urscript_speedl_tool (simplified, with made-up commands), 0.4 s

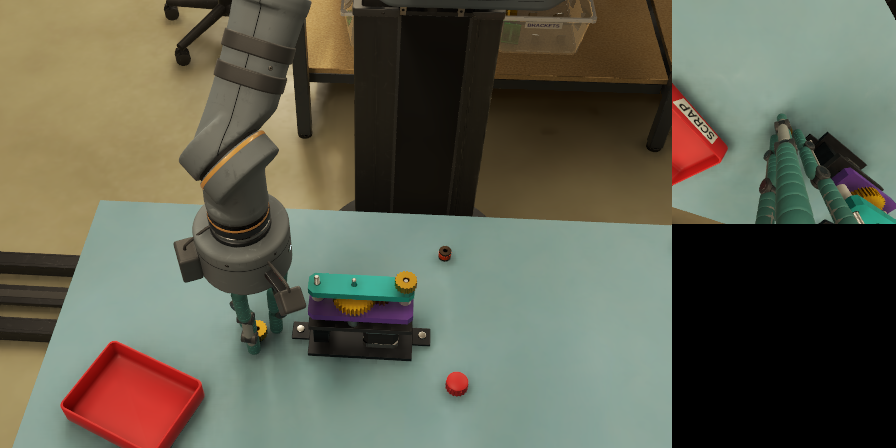R -113 841 557, 0 100 1, 20 -1 98, 29. Base. Camera 857, -2 76 65, 100 2 0

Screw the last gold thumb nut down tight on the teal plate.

speedl(in_tool([0.001, 0.000, 0.001, 0.00, 0.00, 0.00]), a=5)
rq_move(228)
set_base([0.000, 0.000, 0.000])
